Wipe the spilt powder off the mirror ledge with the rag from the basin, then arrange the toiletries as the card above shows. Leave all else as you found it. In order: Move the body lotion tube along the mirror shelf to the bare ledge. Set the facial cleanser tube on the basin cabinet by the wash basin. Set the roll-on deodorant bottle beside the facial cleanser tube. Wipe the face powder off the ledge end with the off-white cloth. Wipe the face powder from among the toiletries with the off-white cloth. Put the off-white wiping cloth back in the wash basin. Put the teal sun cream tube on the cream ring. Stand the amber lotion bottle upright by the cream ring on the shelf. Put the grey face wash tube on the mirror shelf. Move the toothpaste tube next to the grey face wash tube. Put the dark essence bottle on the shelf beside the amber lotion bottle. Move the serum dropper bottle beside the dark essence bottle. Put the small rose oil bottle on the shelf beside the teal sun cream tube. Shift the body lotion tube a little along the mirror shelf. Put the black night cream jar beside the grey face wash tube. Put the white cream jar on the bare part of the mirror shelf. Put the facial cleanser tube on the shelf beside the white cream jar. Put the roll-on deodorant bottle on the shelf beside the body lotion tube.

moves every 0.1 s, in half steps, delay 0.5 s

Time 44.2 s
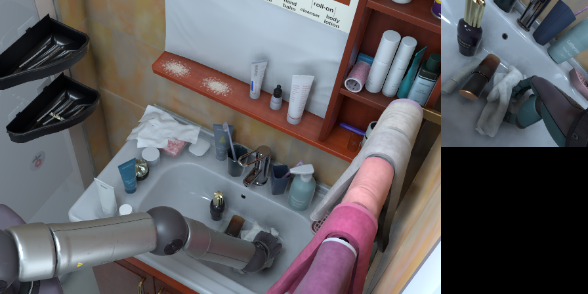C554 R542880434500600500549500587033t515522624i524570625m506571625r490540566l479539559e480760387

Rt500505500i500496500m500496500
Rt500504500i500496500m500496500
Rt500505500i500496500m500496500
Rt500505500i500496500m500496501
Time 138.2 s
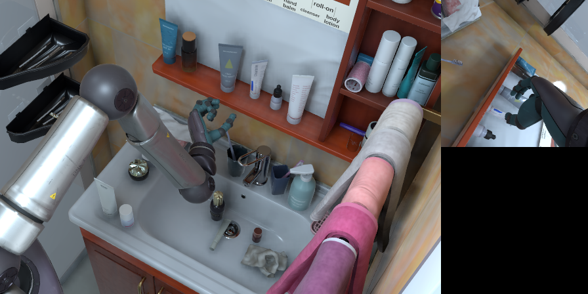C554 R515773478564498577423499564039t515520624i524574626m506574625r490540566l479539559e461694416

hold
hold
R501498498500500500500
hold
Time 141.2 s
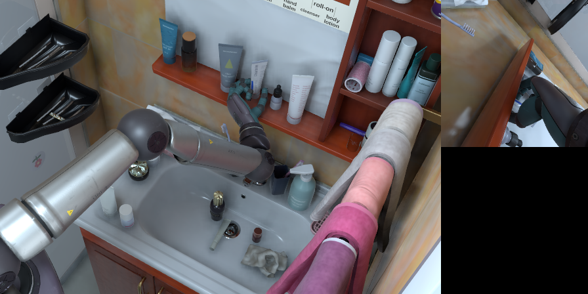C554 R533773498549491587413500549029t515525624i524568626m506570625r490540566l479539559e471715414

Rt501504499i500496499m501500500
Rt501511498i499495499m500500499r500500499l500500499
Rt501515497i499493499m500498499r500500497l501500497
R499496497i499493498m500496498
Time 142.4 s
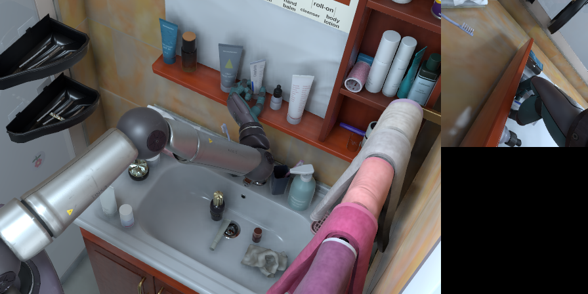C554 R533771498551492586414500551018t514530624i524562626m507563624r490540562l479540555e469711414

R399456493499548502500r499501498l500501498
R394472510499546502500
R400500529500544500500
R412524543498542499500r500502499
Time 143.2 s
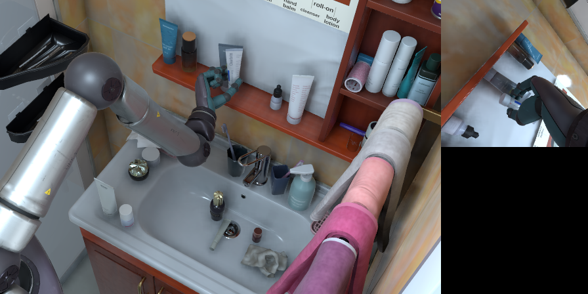C554 R513757493582492556443498582017t515531624i524561626m507563624r490542556l478542551e447681419

R495506503500504500500
hold
hold
hold
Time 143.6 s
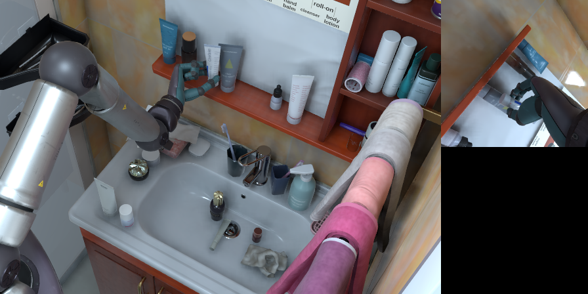C554 R504762500592491539461499592017t515531624i524561626m507563624r490543556l478542551e439685425

R501510504501506503500
R503524509503514503500
R504536514503518503500
R505540512501518503500
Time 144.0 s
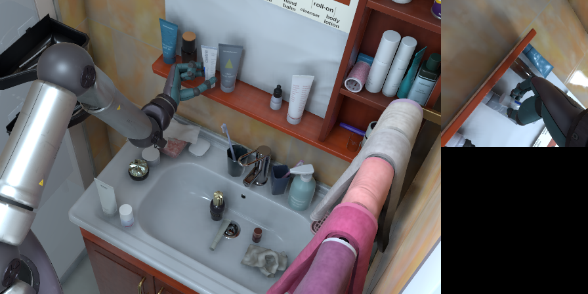C554 R503764501593492536464500593017t515531624i524561626m507563624r490543556l478542551e438686426

R504536506
R502528501
hold
hold
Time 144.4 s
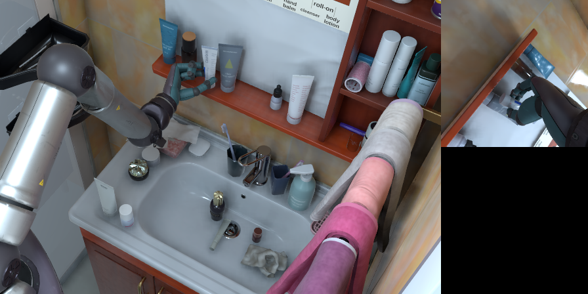C554 R503767502594492532467499595017t515531624i524561626m507563624r490543556l478542551e438690427

hold
R499502497
R499502497500500500500
hold
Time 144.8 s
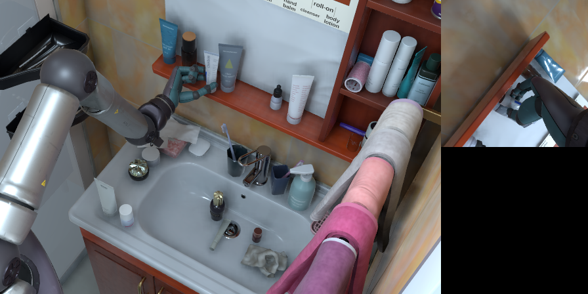C554 R504772503596493526474498596017t515531624i524561626m507563624r490543556l478542551e438694429

Rt502508498i499495499m500497499
Rt501503500i500498500m500499500
Rt500499500i500501500m500501500
Rt500497500i500503500m500503500
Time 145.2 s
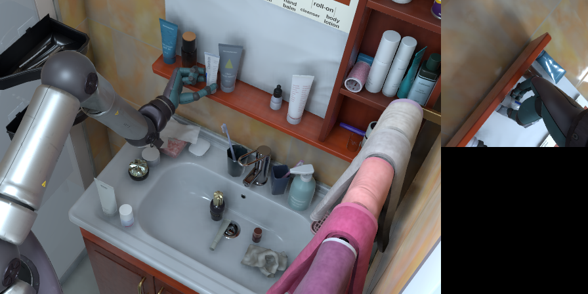C554 R504773503596493526474498596016t514531624i524561626m507563624r490543556l478542551e438695429

Rt500496500i500505500m500506500
Rt501493499i500510499m500507500r500498504l500499504
Rt501495500i500507500m500505501l500499503
Ri500504500r500498507l501498505
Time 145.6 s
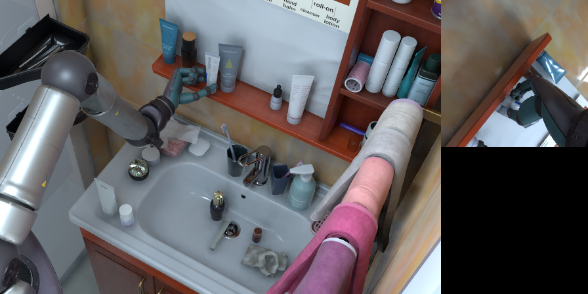C554 R504773503596493526474498596019t514529625i524562626m507563625r490543556l478542551e438695429

Rr500499504l500500503
Rr500500504l500500503
Rr500500502l500500502
Rr500500502
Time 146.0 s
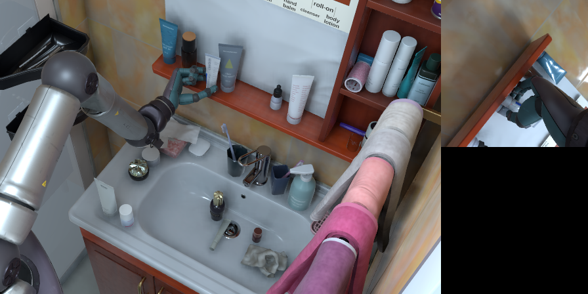C554 R504773503596493526474498596033t514523624i524571625m507570625r490542559l478541553e438695429

Rr500500502l500500501
Rl500500501
Rr500499501
R497498497t500497500i500504500m500504500
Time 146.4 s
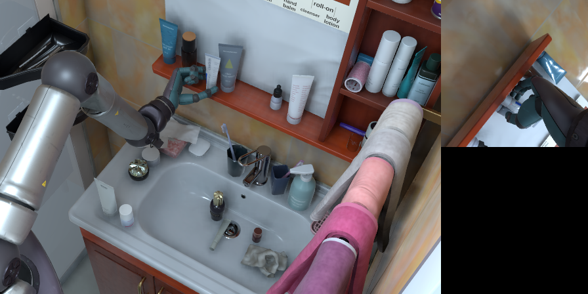C554 R504773503596493526474498596034t515522625i524571626m507571625r490541564l478540558e438695429

R485498493
R470500488l501499501
R451500482499500502500
R437502473498498506500
R433506453494492513500
R436514431491488522500
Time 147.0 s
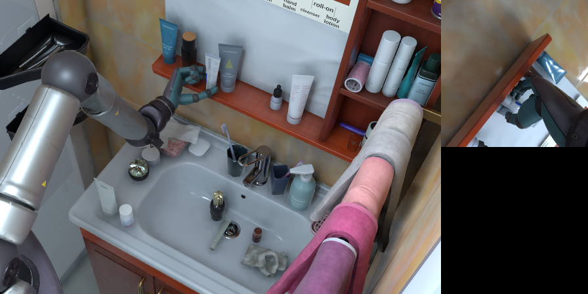C554 R504773503596493526474498596039t515520625i524574626m507574625r490540566l478540559e438695429

R452530407486482529500
R468548391484480535500
R486570386481478538500
R500588389481478540500
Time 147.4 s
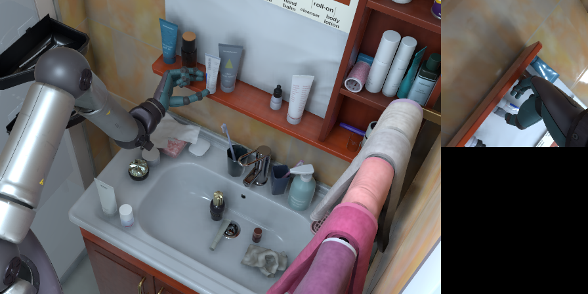C554 R495774500596496528472499596041t514519624i524575626m507575625r490540566l479539560e434691429

R514602399478478541500
R523612409476478541500
R530616419476476541500
R534622427474476540500
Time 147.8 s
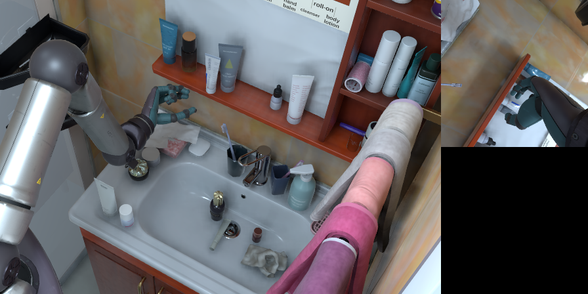C554 R489781485592514537463501593041t514519624i524575626m507575625r490540566l479539560e437684425

R539624439475478538500
R542626448475478538500
R545626460475478538500
R548626467472478539500
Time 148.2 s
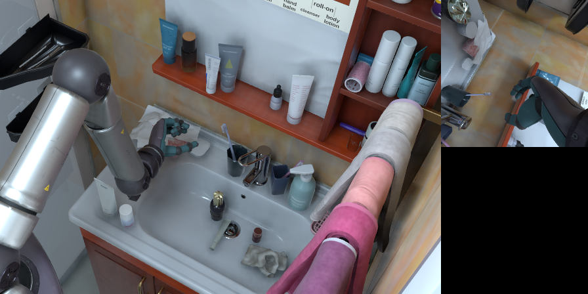C554 R491798471581538544451502587041t514519624i524575626m507575625r490540566l479539560e449688422

R549620478473480538500
R548612488472480535500
R540592498477484531500
R532568506482486524500
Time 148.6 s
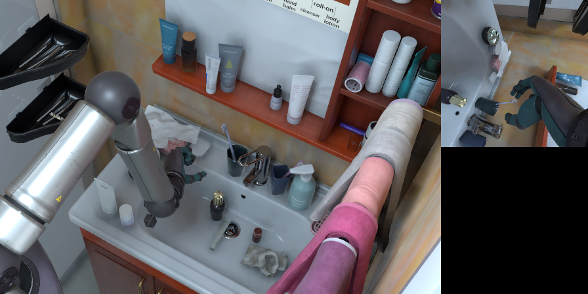C554 R497819464566559547440502580041t515519625i524575626m507575625r490540566l479539560e461699418

R520542504489492515500
hold
R503506499
hold
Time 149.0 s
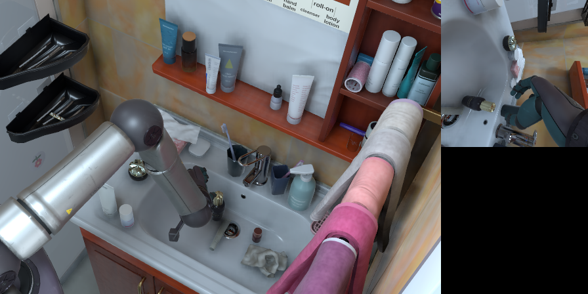C554 R504838462547577543432501573041t515519625i524575626m507575625r490540566l479539560e469714415

hold
hold
hold
hold
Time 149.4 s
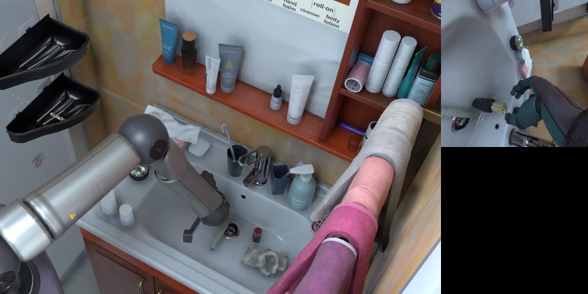C554 R506844462541582541429500570041t515519625i524575626m507575625r490540566l479539560e470720414

hold
R498498499
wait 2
R508516509
R516534516
R522546522
R523548520
R521544519500500500500
R520538517
R513526511
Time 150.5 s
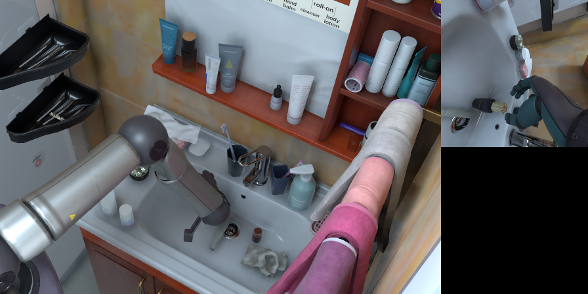C554 R507846464541582541429500570041t515519624i524575626m507575625r490540566l479539560e470723414

hold
hold
hold
hold
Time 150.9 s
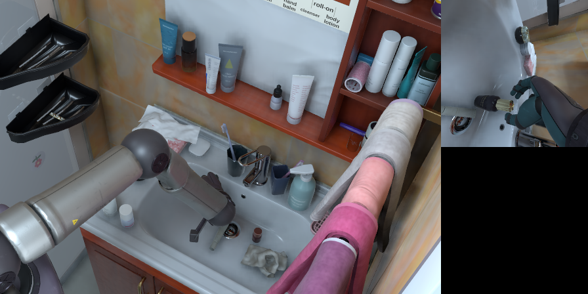C554 R511853467540582540429500570041t515519625i524575626m507575625r490540566l479539560e471732413

Rt500506500i500494500m500495500
hold
Rt500506500i500494500m500495500
Rt500505500i500494500m500495500
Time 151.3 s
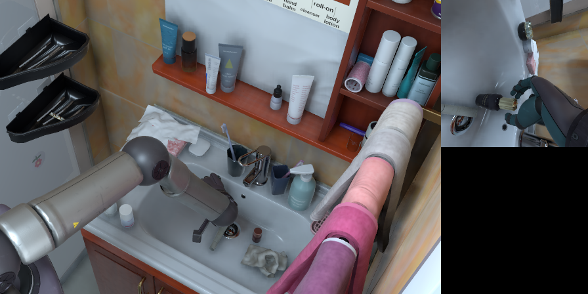C554 R512855468540582541429500570041t515519625i524575626m507575625r490540566l479539560e471735413

Rt500504500i500494500m500495500
Rt500505500i500493500m500494500
Rt501500500i500499500m500494500
Rt501502499i499497499m500499499
Rt501510497i499494498m499498498r500501499l500500499
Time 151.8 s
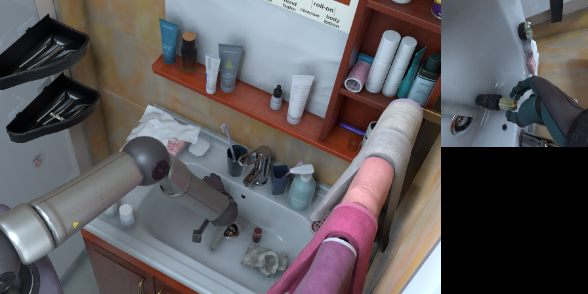C554 R512855468540582541429500570027t515526625i524568626m507569626r490540566l479539560e471735413

Rt501517496i499492498m499496498r500500497l500500497
R499496497t501517496i499491498m500494498l501500497
R499484497m500493498r500500497
R497468497501500503500i498490497r500500497l501501497
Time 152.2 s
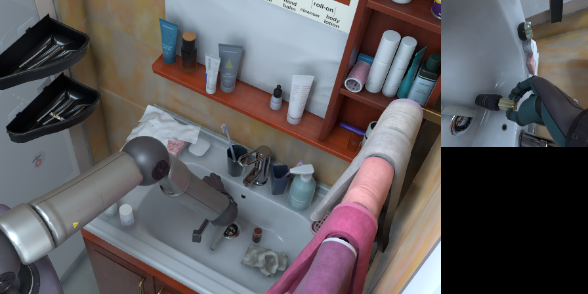C554 R512855468540582541429500570024t515525625i524565626m507564626r490540566l479539560e471735413

R492440491502502507500m500492497r500500497
R483416486504502514500t501516495i498490497r500500497l500500498
R476390482505504523500t501518495i499490497r500500497l500500498
R469372477507506530500l500500498
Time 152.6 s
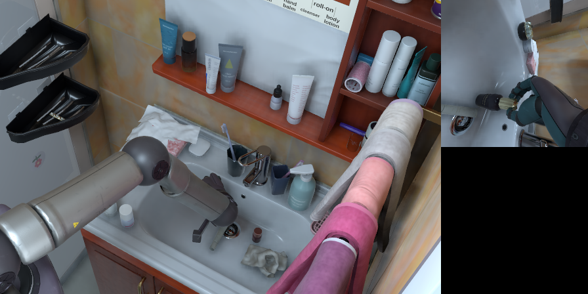C554 R512855468540582540429500570021t515529624i524565626m506565625r490540563l479539557e471735413

R465362478510508535500r500501498l500501498
R461358479509508537500
R457358482511508537500
R456358486509508537500r499501499l500501499
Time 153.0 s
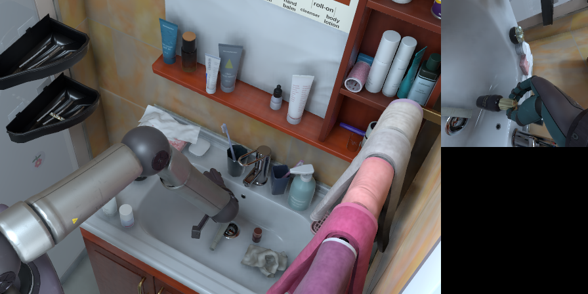C554 R510844467536584541430495571021t515528624i524564626m507564625r490540559l479540554e471724414

R455358490509508537500
R454358493510506535500
R453360497510506535500t503517495m499492497r500502499
R453360502508506532500
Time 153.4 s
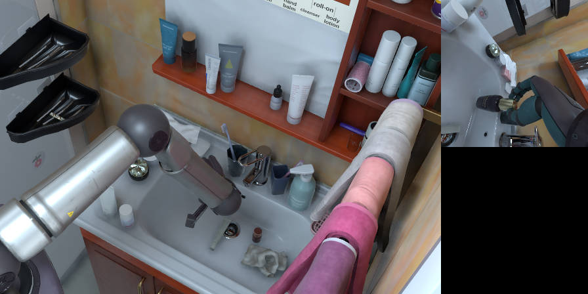C554 R504823464522587544436479574021t514528624i525564626m507564625r491541557l479541552e471705411

R453360508507506530500
R451360514507504525500
R453362523505504523500
R455362529506504519500
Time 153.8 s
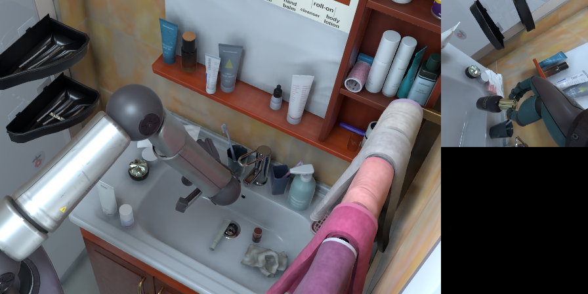C554 R496801463508587548444464575021t514528624i525564626m507564625r490542556l478541551e468689407

R459364541
R464368552
R472374567499498497500
R480382580497496489500
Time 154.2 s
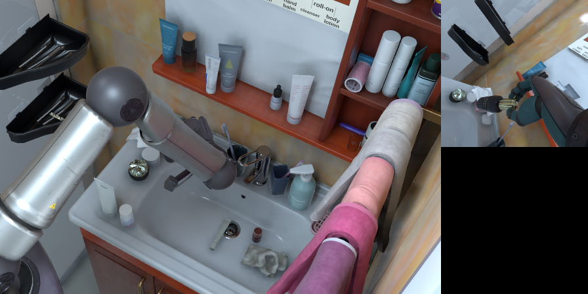C554 R488779465496586551452454575021t515528624i525564626m506564625r490543556l478541551e462674402

R496394596495494477500
R510410604492492466500
R526432607491492457500
R536452604490492455500
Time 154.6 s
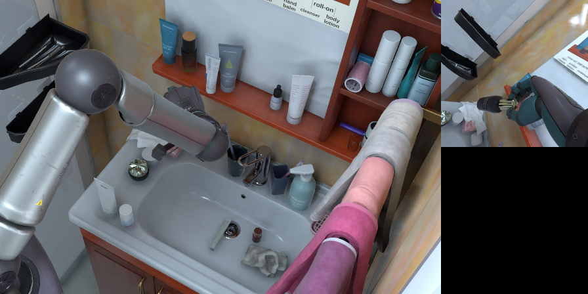C554 R482759473493585552455451575021t515528624i525564626m506564625r490543556l478541551e452662399

R542474596490492453500
R546488586490490455500
R544498571491492461500
R535502553493494468500
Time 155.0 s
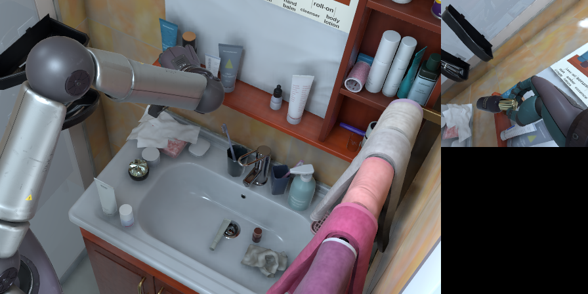C554 R483745489504588548446461574021t515528624i525564626m506564625r490543556l478541551e443658400

R524502531496496480500
R512500514
hold
R501498498501500498500
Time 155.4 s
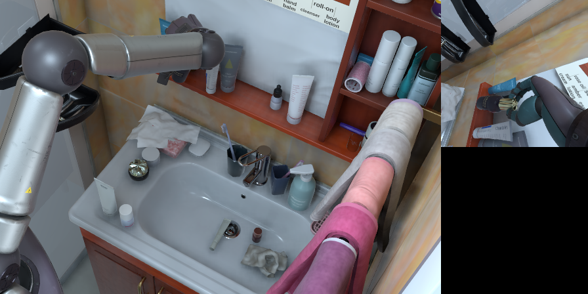C554 R491742504523587544435480573021t515528624i525564626m506564625r490543556l478541551e441664408

hold
hold
R508502509497498495500
R517506520493496489500
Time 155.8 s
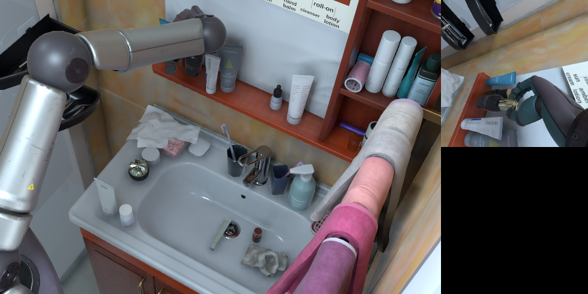C554 R494743508529586542432488572021t515528624i525564626m506564625r490543556l478541551e441667411

R526516531490496486500
R529524535488494484500
R525530527492496487500
R519534519495498490500
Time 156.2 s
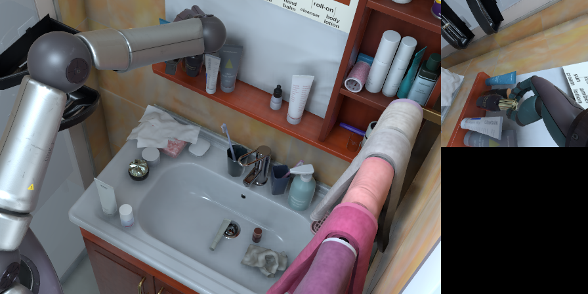C554 R494743508530585542432488572021t515528624i525564626m506564625r490543556l478541551e441667412

R510530508
R506522502t501517495i498489497m500493497
R501512498
hold
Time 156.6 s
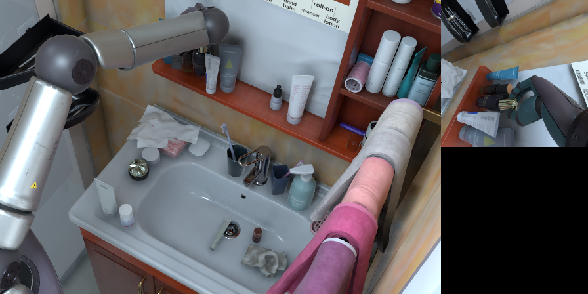C554 R499746514535585538429498571021t515528624i525564626m506564625r490543556l478541551e442675417

hold
R499500496
hold
hold
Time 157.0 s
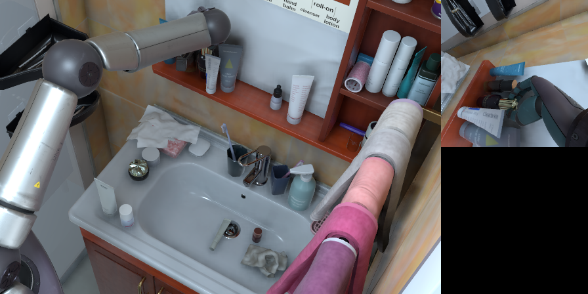C554 R500751515537585538429500571021t515528624i525564626m507564625r490543556l478541551e443678419

Rt501509498i499495499m500496499
R499500496t501500500i500500501m500499500
Rt500498500i500502500m500502500
Rt500496500i500504500m500504500
Rt500495500i500509499m500507500r500499502l500499501
Rt501496500i499506499r500497503l501497503
Rt501498500i499503499m500502500r500498506l500498505
Rt501501500r500499504
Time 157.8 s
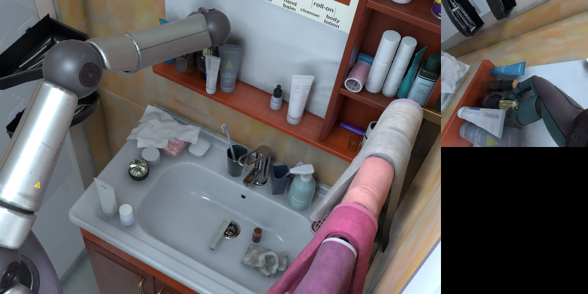C554 R500751515538585538429500571023t514526625i525565627m507565626r490543556l478541551e443678419

Rt500501500i500499500l500500502
Rr500500502l501500502
hold
Rr500500502
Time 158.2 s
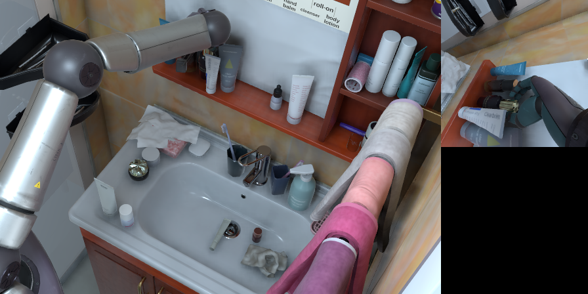C554 R500751515537585538429500571035t515522625i524571626m507571626r490541558l479539553e443678419

Rr500500502l500500502
Rr500500502
Rr500500502l500500502
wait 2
R499498496
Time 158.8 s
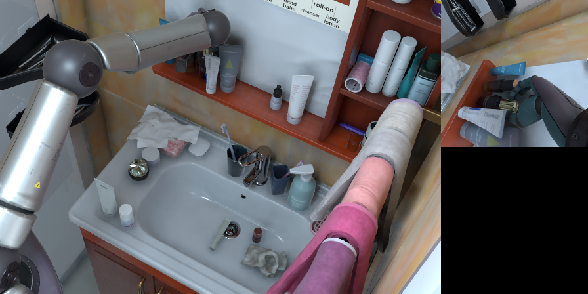C554 R500751515538585538429500571033t515523625i524571625m507571625r490540565l478539559e443678419

R500498494
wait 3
R492486491
R488474486
R481458479
R480448470501500498500
R487442456502500494500
R500442437503500490500
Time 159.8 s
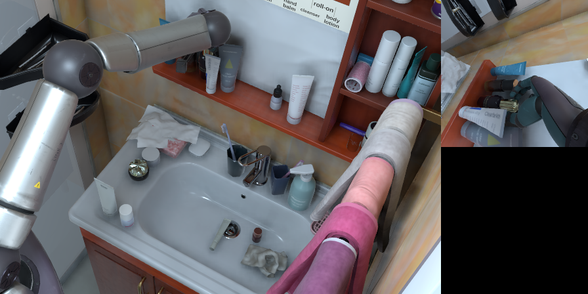C554 R500751515537585538429500571033t515523625i524570625m507571625r490540566l478539560e443678419

R520452418506502487500
R542468404509504484500
R566494400512510481500
R582518403515516480500
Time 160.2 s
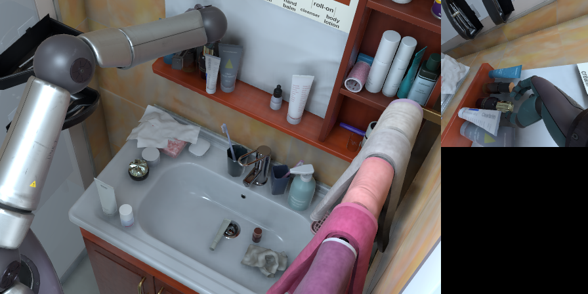C554 R498744511538584538429500571033t515523625i524571625m507571625r490540566l478539560e440671416

R595540413517522480500
R602556426516526482500
R602564438516526484500
R600568451513526485500
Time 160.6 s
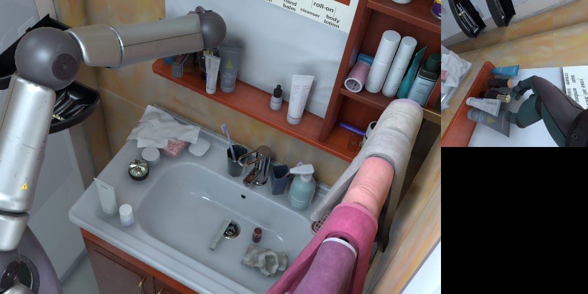C554 R503738499546579541431503572033t515523625i524571625m507571625r490540566l478539560e438661407

R586562463512520489500
R569550474509516492500
R543532484506510496500
hold
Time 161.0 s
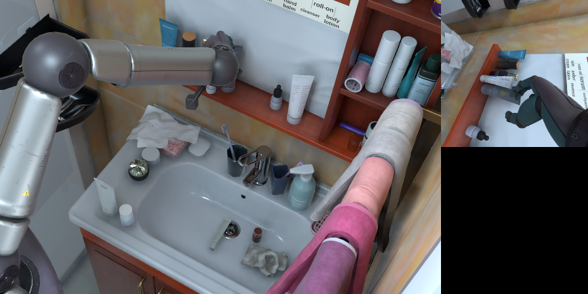C554 R519745487558570541440502580033t515523625i524570625m507571625r490540566l478539560e445661403

hold
hold
hold
hold
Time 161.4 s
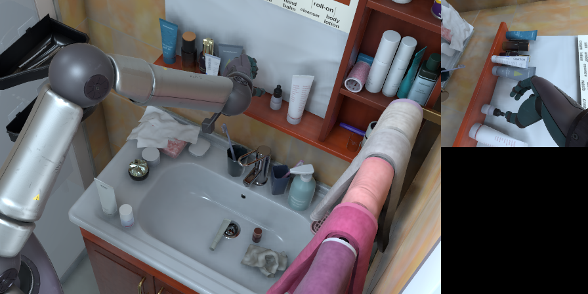C554 R532754483565565539449500586033t515523625i524570625m507571625r490540566l478539560e452666404

hold
R513512504t500499500i500501500m500501500
R527524513
R542540520
R548546526
R545544523
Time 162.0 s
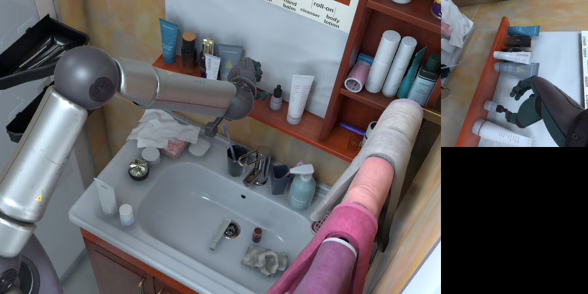C554 R533755482566565538450500586033t515523625i524570625m507571625r490540566l478539560e453667404

R540536519
R533530515
R527524513
R518518508
